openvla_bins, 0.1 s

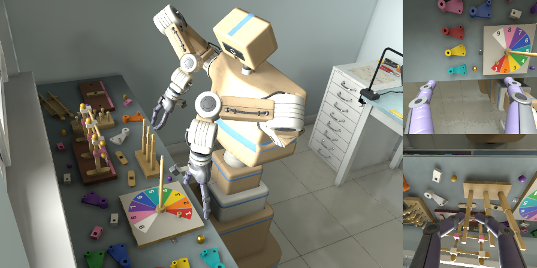R -192 -39 1532, -51 75 42, 37 63 -68, 18, tips 0 -17 146, 0 17 146. L -15 187 1098, -9 81 58, -42 -56 71, 126, tips 0 75 146, 0 -74 147. Base. Camera 1051, 9 -81 -58

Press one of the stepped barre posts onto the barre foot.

130 135 121 121 123 131 36 128 128 128 128 128 128 128 128 128 128 128 128 255 128 128 128 128 128 128 128 128 128
